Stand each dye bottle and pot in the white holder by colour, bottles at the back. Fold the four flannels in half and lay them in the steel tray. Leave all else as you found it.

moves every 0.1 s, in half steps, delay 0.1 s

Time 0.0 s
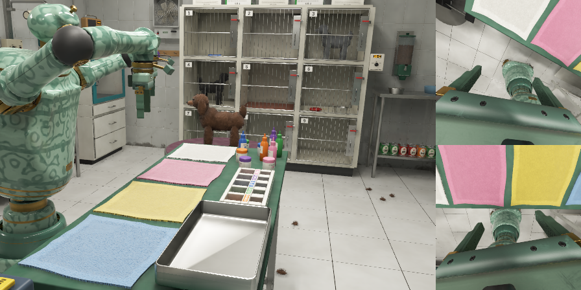C514 R443553548499600500502500400110e414501483 L432551640500600501501501400110e397512701

hold
B501500498
B503501493
R500500500 L500500500 B505502486
R500500500 L500500500 B508503479
B511503472
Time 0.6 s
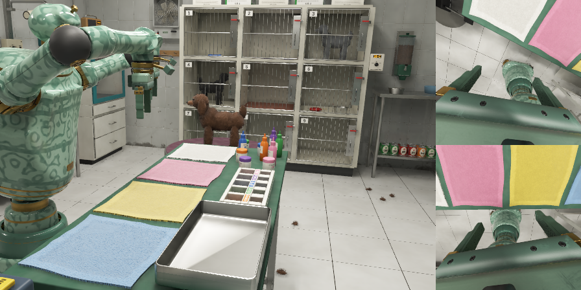C514 R443553545499600500498500400110e412501481 L437551637500600501497501400110e404512699

B514504466
B516505460
B517505455
B519505450
B521506446
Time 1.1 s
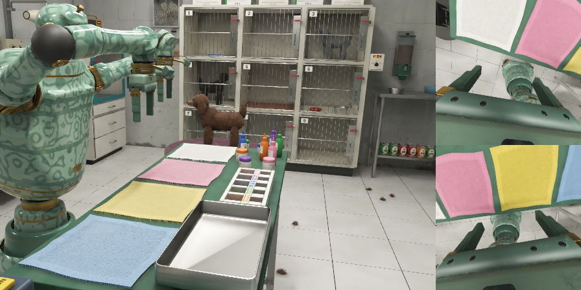C514 R445553530499600500483500402110e404501471 L453551622500600501481501402110e431512688

B523507442
B524507440
B524506438
B525506437
B525507437
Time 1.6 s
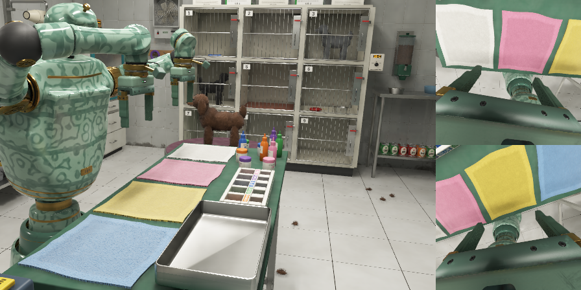C514 R444553510499600500463500407110e394501462 L471551598500600501462501408110e459512670

B525507437
B524507438
B523506441
B522506444
B521506447
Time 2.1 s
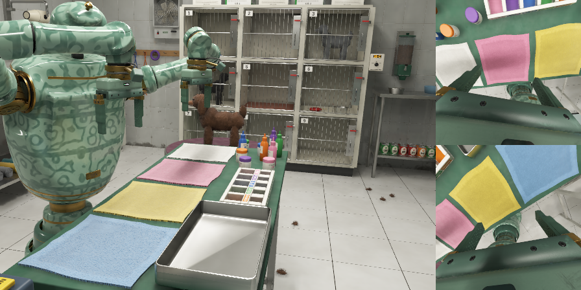C514 R438553488499600501442500418110e377501453 L485551567500600501441501419110e490512640

B519506451
B517505457
B515504462
B513504468
B510503474
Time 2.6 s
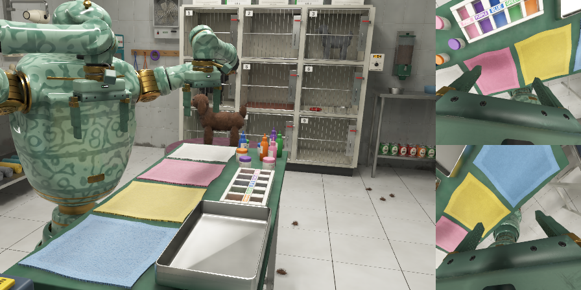C514 R430553473500600501429500429110e364501449 L490551544500600501428501430110e508512613

B507502481
B504502488
hold
hold
hold
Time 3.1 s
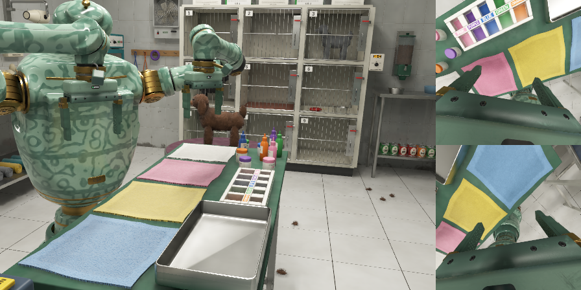C514 R427553469500600501426500433110e359501448 L491551537500600501425501434110e514512602

hold
hold
hold
L509502520500508500500
L520506539500516500494
L532512558500522500500
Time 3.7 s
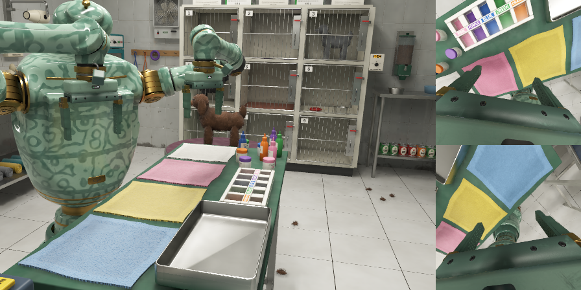C514 R427553469500600501426500433110e359501448 L491551538500600501423501436110e514512604

L539514570500526500494
L544516579500530500500
L546516584500532500496
L548516588499534498500
L549518585499534498495
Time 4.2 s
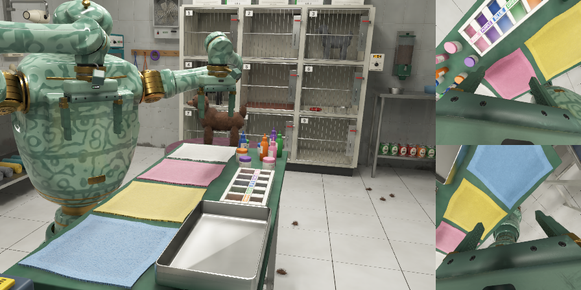C514 R427553469500600501426500433110e359501448 L502555558499600500410500457094e511522626

L549518585502534499500
L548520588502532499495
L545524587502530499500
L545528587501530497496
L543532586499530498500
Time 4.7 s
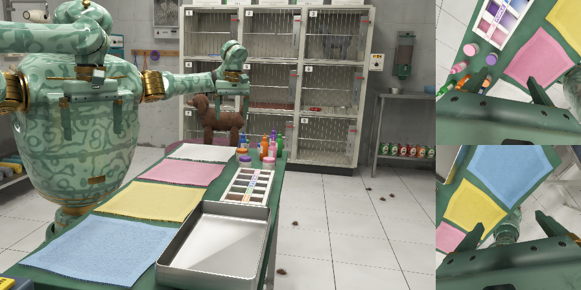C514 R427553469500600501426500433110e359501448 L514561581499600500401499487084e500532647

L540538585500528500495
L536542582502524499500e445518548
L534546581501522497496
L529542575501520497500
L525538563501516497500
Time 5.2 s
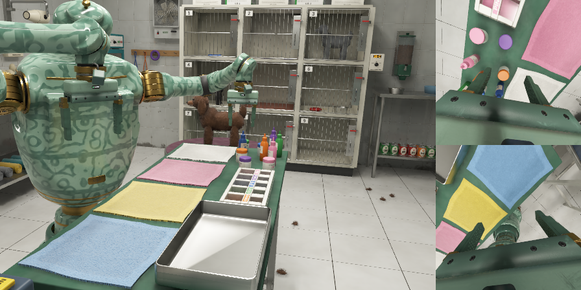C514 R427553469500600501426500433110e359501448 L524572604499600500401499512071e486539661

L518530549502512499500
L514520535502510499500
L507510519
hold
hold
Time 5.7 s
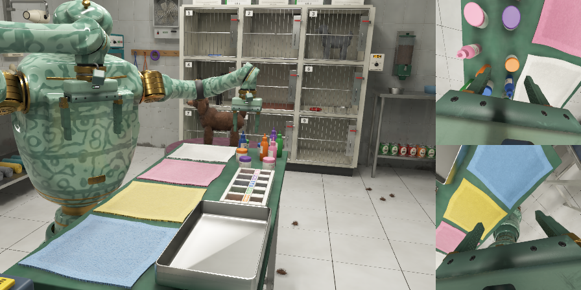C514 R427553469500600501426500433110e359501448 L529579616500600500403500523071e479544665

L500498500
hold
hold
L496510500
L494522501e490520502
L490534502
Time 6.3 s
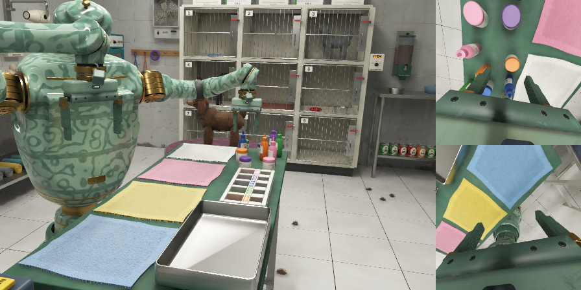C514 R427553469500600501426500433110e359501448 L528581616500600500403500523071e479546665

L488544503499500498496
L490548502
L492548502500500500496e484530503
L496550500e490530498
L498548501e488530499
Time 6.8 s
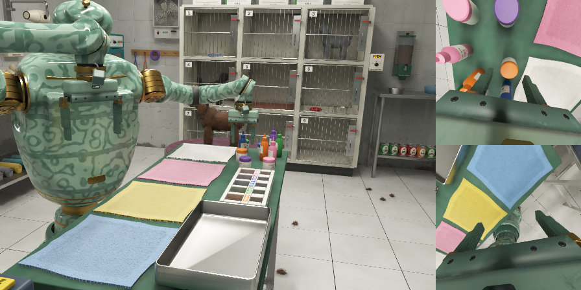C514 R427553469500600501426500433110e359501448 L526592617500600500403500523064e475551666

L499536503e489520501
L498524501
L500510500
L500502500
hold
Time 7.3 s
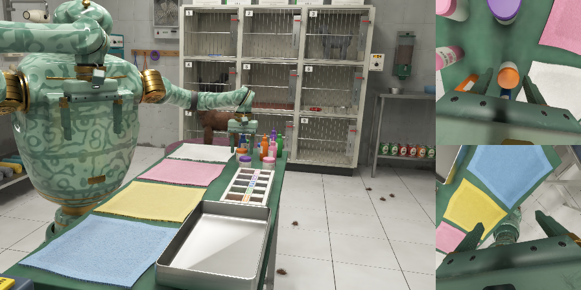C514 R427553469500600501426500433110e359501448 L526601617500600500403500523064e473556665

hold
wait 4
L498498501500500500496
hold
L500498500500500500496
hold
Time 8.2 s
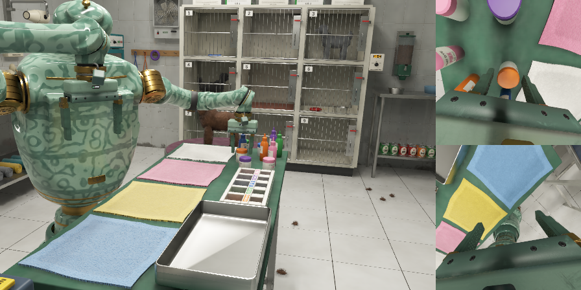C514 R427553469500600501426500433110e359501448 L526601617500600500403500523055e473556665

L500500500500500500496
hold
L498498501500500500496
hold
L498500501499500498496
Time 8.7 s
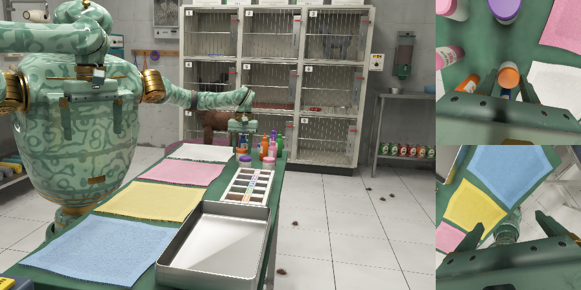C514 R427553469500600501426500433110e359501448 L526600617500600500403500523047e473556665

L500500500
L500500500500500500496
hold
L501500502500500500496
hold
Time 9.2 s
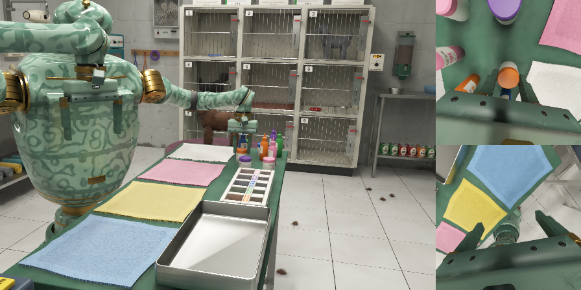C514 R427553469500600501426500433110e359501448 L526600617500600500403500523043e473556665

hold
L498500501
hold
L498488501
L498468501
L499444498e512474501
L499426498e517468499
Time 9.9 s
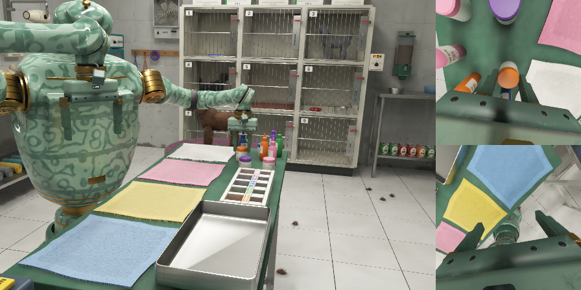C514 R427553469500600501426500433110e359501448 L526596617501600500403501523043e474553666

L496420486499500503500e526458494
L493424461
L491444434
L490474412
L490494403
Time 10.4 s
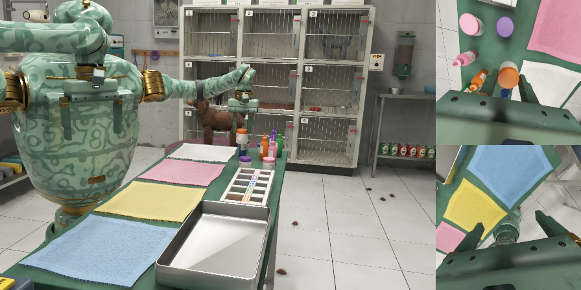C514 R427553469500600501426500433110e359501448 L525578607500600500403500523043e485541661

L489500401
L489500401
L488498399
L488500399
L491500400
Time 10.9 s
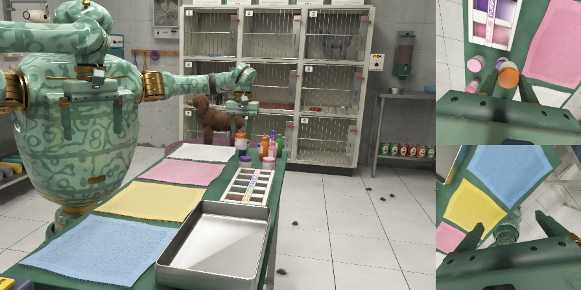C514 R427553469500600500426500433110e359501448 L522578579500600500403500523043e502533645

L491500400
L491498400e544472415
L488498399e537470410
L488498399
L491500400
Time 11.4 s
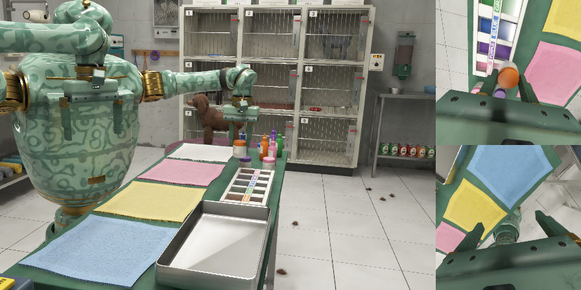C514 R427553469500600500426500433110e359501448 L520578555500600500403500523043e512528626

L491500400
L491498400
L491498400
L491502400
L491510400
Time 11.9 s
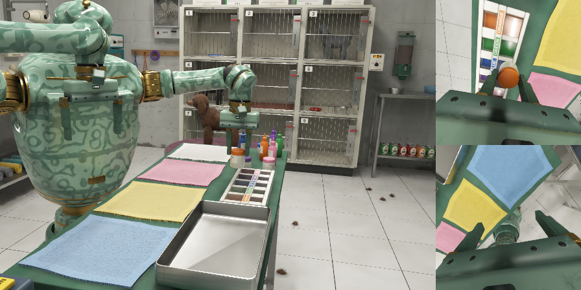C514 R427553469500600501426500433110e359501448 L517579524500600500403500523043e516524594

L491524414
L492540435
L494544454
L497540470
L499526483500500500500
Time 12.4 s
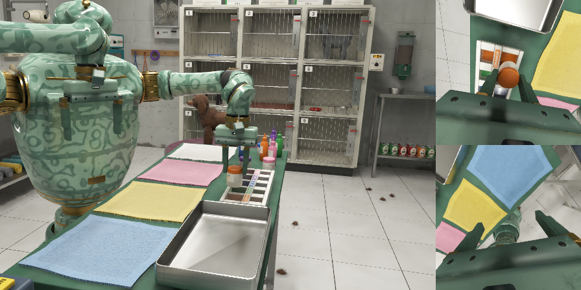C514 R427553469500600501426500433110e359501448 L514588505500600500403500523043e514529577

L499510494
hold
hold
hold
hold
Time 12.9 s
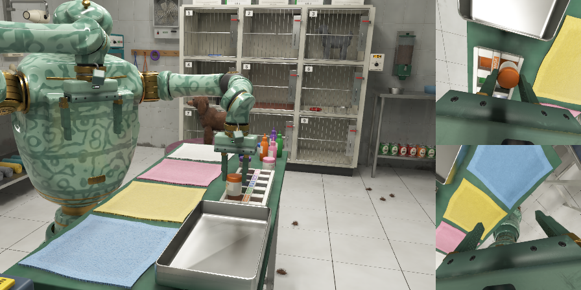C514 R427553469500600501426500433110e359501448 L514591504500600500403500523043e514530576

L501500502
L502502504
L502504504
L502506504
L502506504
L502508504
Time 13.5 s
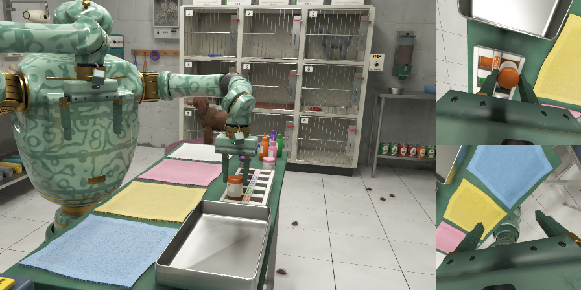C514 R427553469500600501426500433110e359501448 L515592505500600500403500523043e514530576

L500510504
L499510503499500498500
L500508500
L500510500
L498510501
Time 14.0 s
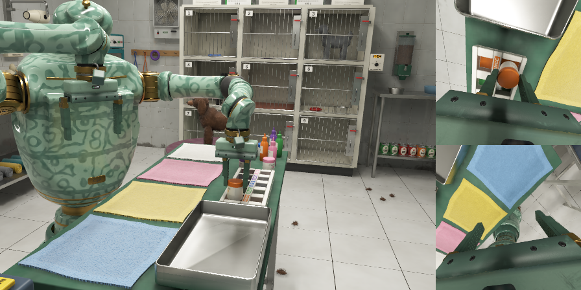C514 R427553469500600501426500433110e359501448 L515596505500600500403500523043e514532577

L498510501
L498508501
L498508501
L500510500
L500510500
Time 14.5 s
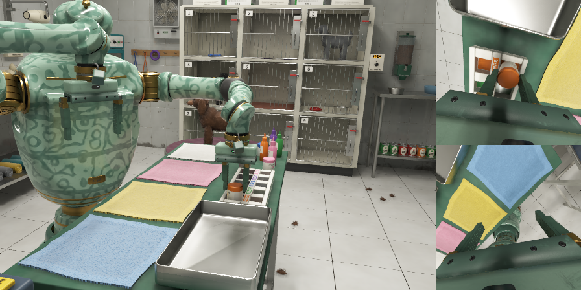C514 R427553469500600501426500433110e359501448 L515599505500600500403500523043e514534577

L500508500
L499506503
L498498501
hold
L500498500
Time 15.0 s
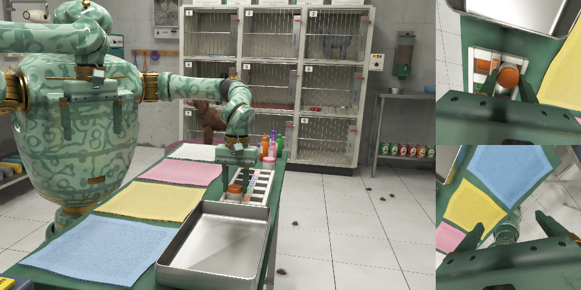C514 R427553469500600501426500433110e359501448 L515599505501600500403501523043e514534577

hold
hold
hold
L499498503500500500516
hold
hold
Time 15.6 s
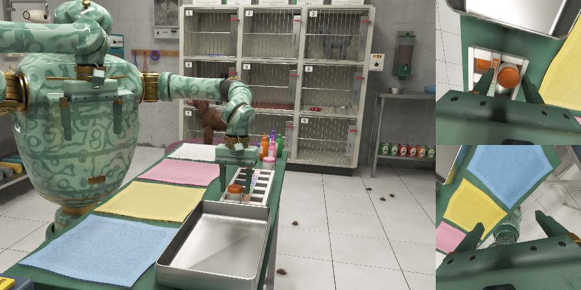C514 R427553469500600501426500433110e359501448 L515599505500600500403500523059e514534577

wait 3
L500478500
L500452500
L499430503
L500418509
L507420530501502502500
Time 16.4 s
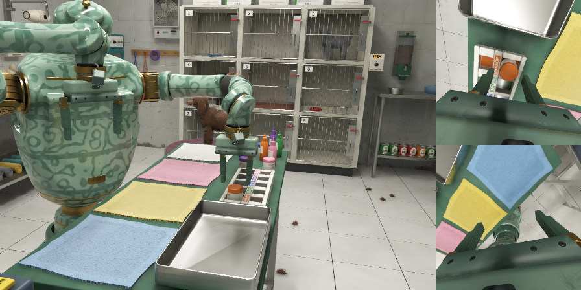C514 R427553469500600501426500433110e359501448 L515588505500600500403501523059e514527578

L516430557
L524456579500500500500
L529482595
L530494603
L530496603
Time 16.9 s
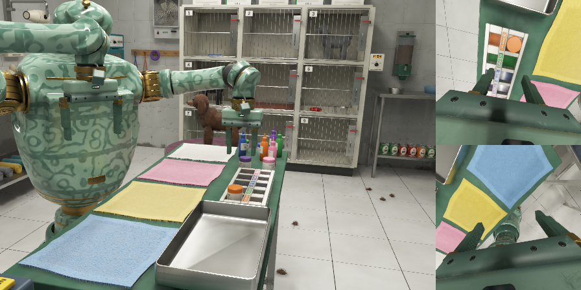C514 R427553469500600501426500433110e359501448 L520575521500600499403500523059e516523594

L530496601
L530496603
L530496603
L530496603
L530496603
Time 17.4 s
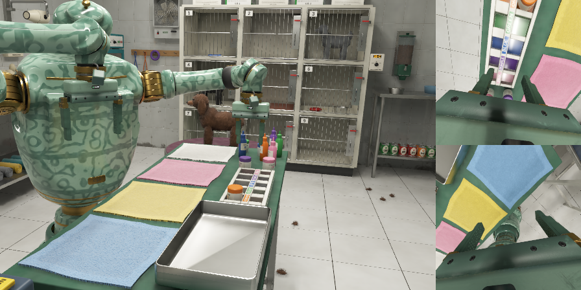C514 R427553469500600501426500433110e359501448 L528574549500600499403500523059e514526620

L530494603
L530494601
L530496603
L530496603
L532496602
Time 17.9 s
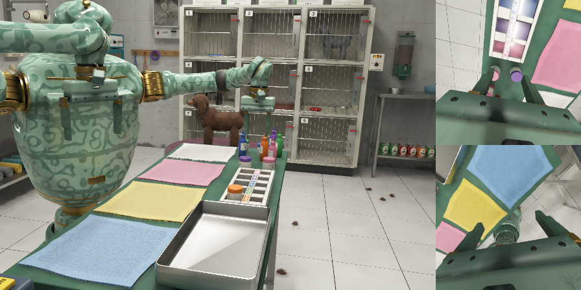C514 R427553469500600501426500433110e359501448 L536572576500600499403500523059e505532640

L530500601
L528504602
Re500500500 L528512602e463524539
L526518598e462526533
L524518588e469522528
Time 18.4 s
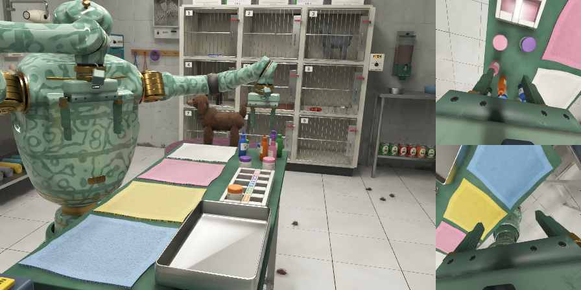C514 R427553469500600501426500433110e359501448 L543573604499600499403499523059e494537653

L519516577
L515514561
L511510543501500497500
L506506522
hold
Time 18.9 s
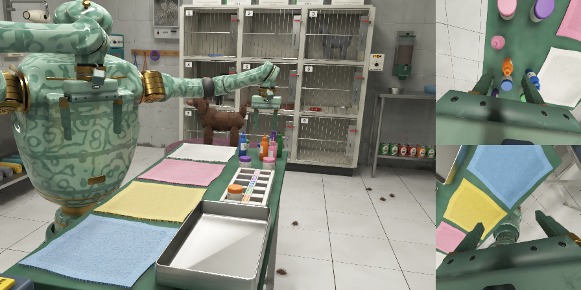C514 R427553469500600501426500433110e359501448 L548578624500600500403500524059e488541659

L498498501
hold
L500500500
L500512500
L500526500500500500495
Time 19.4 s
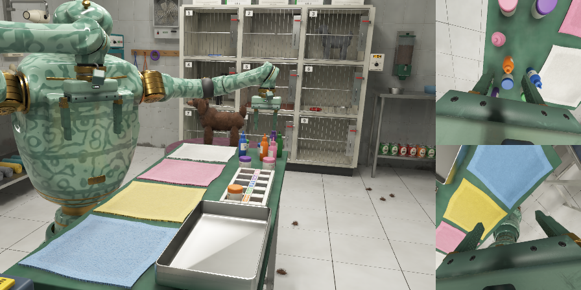C514 R427553469500600501426500433110e359501448 L548578624500600500403500524059e488541659

L500544500
L500556500e494520501
L501560502500498500497
L499558503500498500496
L499546503
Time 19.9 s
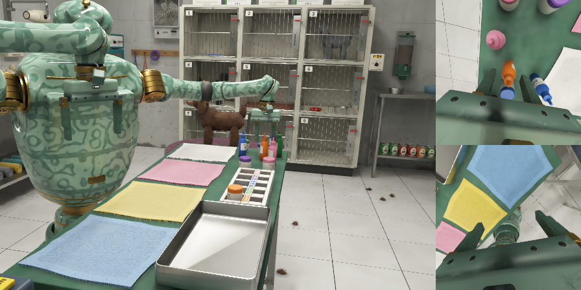C514 R427553469500600501426500433110e359501448 L548592624499600500403499523050e487545659

L500530500
L498514501
hold
hold
hold
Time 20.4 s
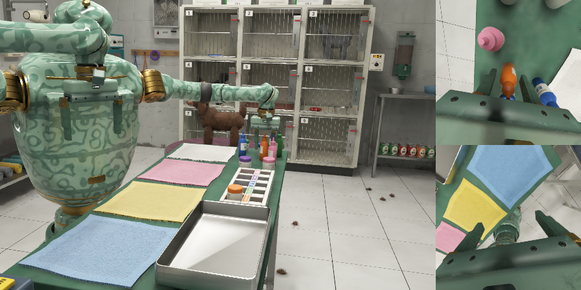C514 R427553469500600501426500433110e359501448 L548598624499600500403500523050e486546660

L500500500500500500497
hold
L500498500500500500497
L500498500499500498497
L498498501499500498497
L498498501500500500497
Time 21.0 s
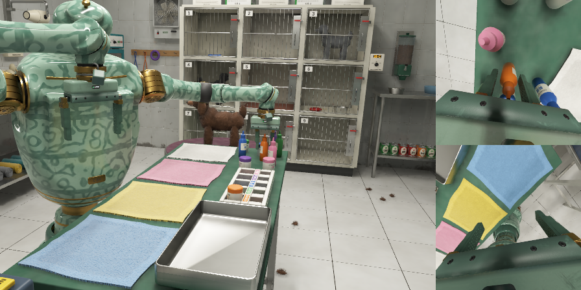C514 R427553469500600501426500433110e359501448 L548598624500600500403500523043e486546660

L500500500500500500497
L500500500500500500497
L498498501500500500497
L498498501500500500497
L500500500500500500497
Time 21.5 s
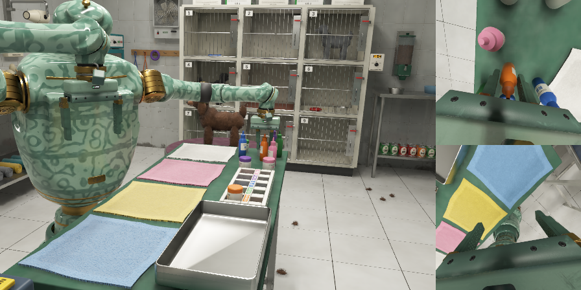C514 R427553469500600501426500433110e359501448 L548598624500600500403500523035e486546660

L500500500500500500497
L500498500500500500497
L498498501500500500497
hold
L500500500500500500497
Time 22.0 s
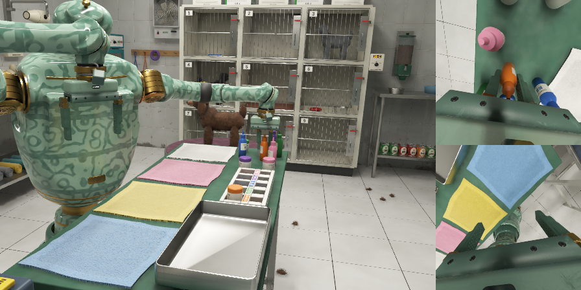C514 R427553469500600501426500433110e359501448 L548598624500600500403500523031e486546660

hold
L500498500500500500497
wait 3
L498478501
L498452501e502498499
L497430499500500500497e505492497
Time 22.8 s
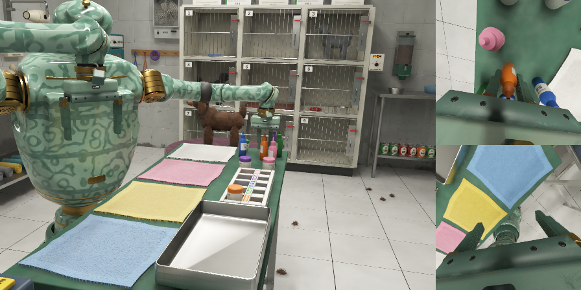C514 R427553469500600501426500433110e359501448 L548596624500600500403500523031e486545660

L499416498e511482495
L497408493e516472492
L492408484e523472487
L486432451
L478462420500502500500
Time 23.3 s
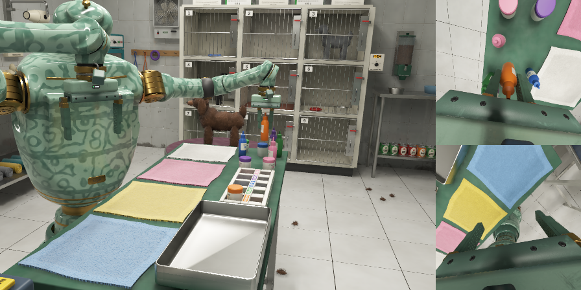C514 R427553469500600501426500433110e359501448 L548574622500600500403500523031e489540658

L472484403
L471494401501500502500
L471500401
L473502400
L478502397
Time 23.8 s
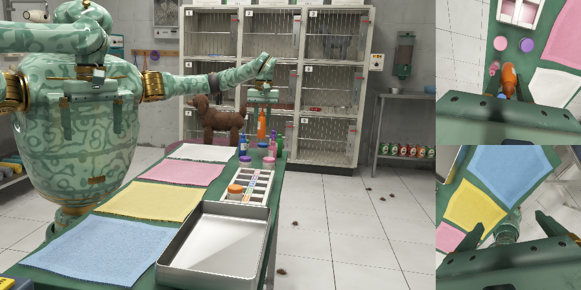C514 R427553469500600501426500433110e359501448 L542569597500600501403500523031e497535650

L483504398
L486508399
L488510399e537482434
L489508397e534478427
L489506397
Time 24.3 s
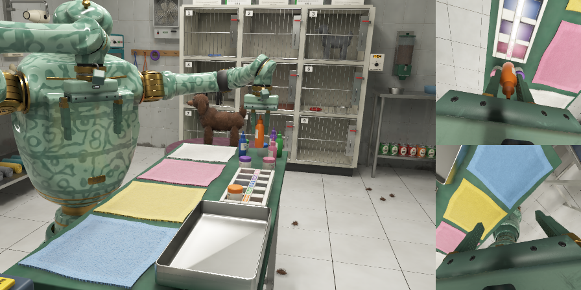C514 R427553469500600501426500433110e359501448 L537571569500600501403500523031e509530633

L490508399
L492510398
L491510396
L489508397
L490508399
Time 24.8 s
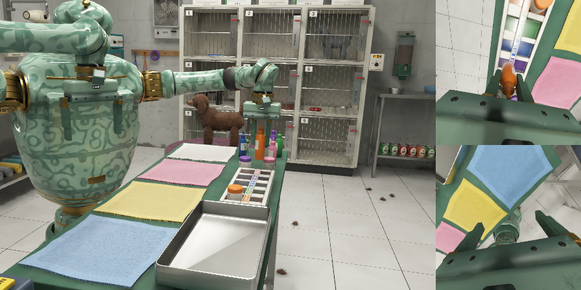C514 R427553469499600501426500433110e359501448 L535574541500600501403500523031e516526609

L490508399
L489518401
L489528406
L488538417
L487540435
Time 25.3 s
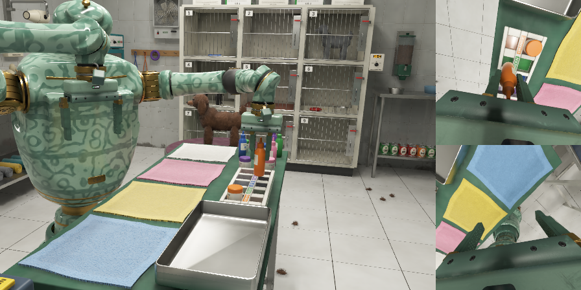C514 R427553469500600501426500433110e359501448 L532579513500600501403500523031e515528583

L489536452
L493526466
L499512483
L500504496
hold
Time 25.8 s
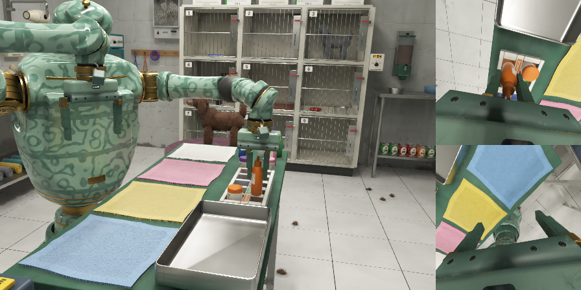C514 R427553469500600501426500433110e359501448 L530587501500600501403500523031e512532571

hold
hold
hold
L499502503498500501500
L499506503
L499508503
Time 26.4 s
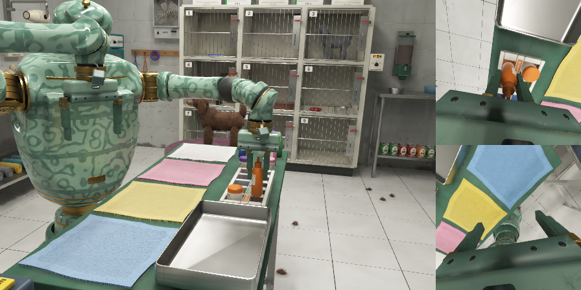C514 R427553469500600501426500433110e359501448 L530589502500600500403500523031e512533572

L499508503
L499510503
L498510501
L500510500e500498500
L500510500
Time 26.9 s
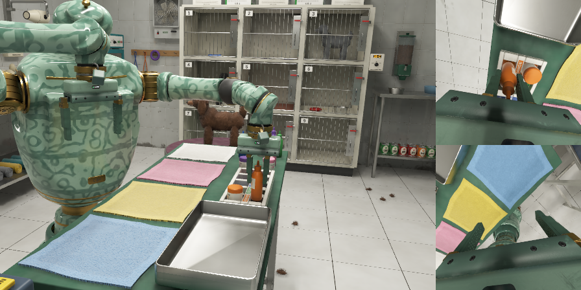C514 R427553469500600501426500433110e359501448 L530592502500600500403500523031e513534572

L498510501
L498508501
L499508503
L498510501
L500510500
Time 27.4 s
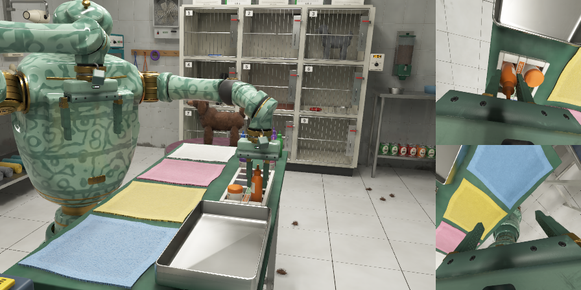C514 R427553469500600501426500433110e359501448 L530594502500600500403500523031e513535572

L500510500
L500508500
L498506501
L498506501
L499506503
